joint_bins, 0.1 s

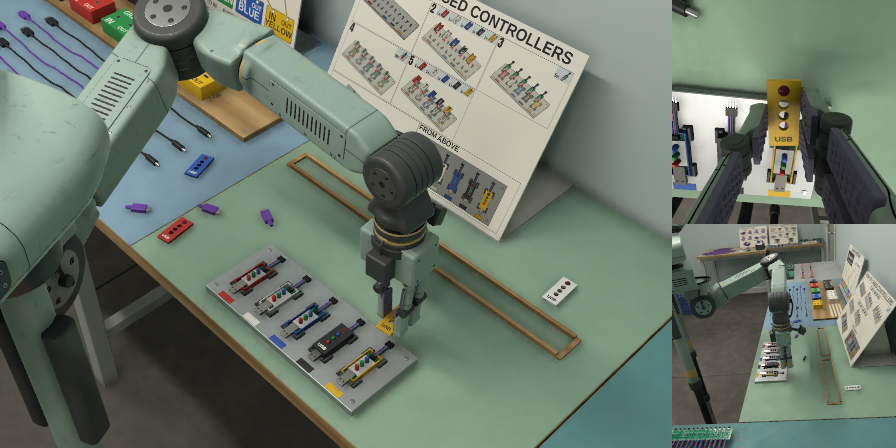R joints -3 108 90 115 75 82 -94, 471 -367 64, 1 -1 -100, -31 -95 1, 23. Torso joints 600. Base. Camera -309 -611 1006, 66 28 -69, 39 -92 0

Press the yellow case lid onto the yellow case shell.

129 129 127 138 128 126 123 28 128 128 128 128
